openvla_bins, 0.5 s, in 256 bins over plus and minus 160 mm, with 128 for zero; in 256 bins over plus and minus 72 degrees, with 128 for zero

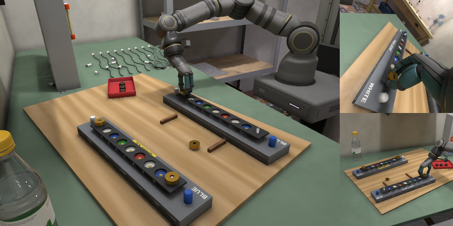R 49 -75 861, 3 88 48, 43 42 -80, 22, tips 13 20 105, 18 55 105, 3 55 105. Base. Camera 411, -3 -88 -47

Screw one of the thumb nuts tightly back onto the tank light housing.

128 129 128 131 211 172 20 128 131 127 128 125 128 128 125 127 128 128 128
